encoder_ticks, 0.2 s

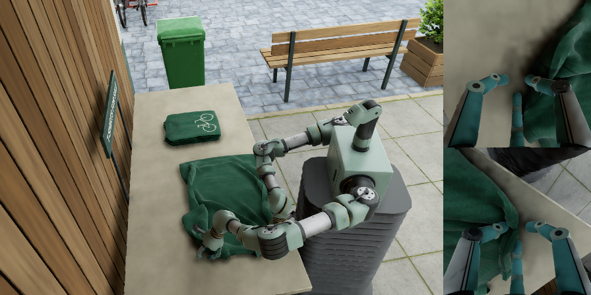R joints 78 -10 -101 99 -131 93 158, 312 165 820, -3 8 -100, -26 96 8, 35, tips 0 -26 147, 22 13 147, -22 12 146. L joints 92 34 -120 86 -129 62 -27, 634 253 827, 39 9 -92, 26 -97 2, 34, tips 0 25 147, 21 -13 147, -21 -13 147. Torso joints 354. Base. Camera 432 1025 2117, 10 -75 -65, -99 -10 -4
2937,1930,893,3171,553,3109,3845,35,0,-26,147,22,13,147,-22,12,146,3100,2437,682,3028,578,2758,1745,34,0,25,147,21,-13,147,-21,-13,147,354,0,0,2048

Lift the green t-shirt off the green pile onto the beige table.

2922,1928,907,3167,546,3089,3850,35,0,-25,147,23,14,147,-22,13,146,3108,2436,667,3020,590,2778,1721,34,0,25,147,22,-13,147,-22,-12,147,354,0,0,2048
